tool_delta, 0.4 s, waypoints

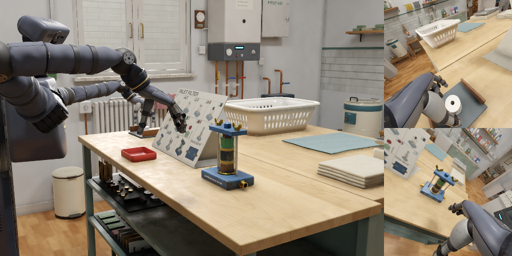R -91 222 1149, 0 100 0, 94 0 35, 96, tips 15 -12 123, 21 106 124, 4 106 125, -13 107 122, -28 104 102. L -248 360 2112, 11 94 -34, -95 0 -30, 54, tips 15 2 125, 15 -90 126, 6 -43 74, -10 -40 66, -21 -39 60. Camera 436, 0 19 98, 100 0 0

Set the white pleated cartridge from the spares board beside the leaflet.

R500500500 L488501529500499500476t500482500i500516500m500499500r500500500l500500500
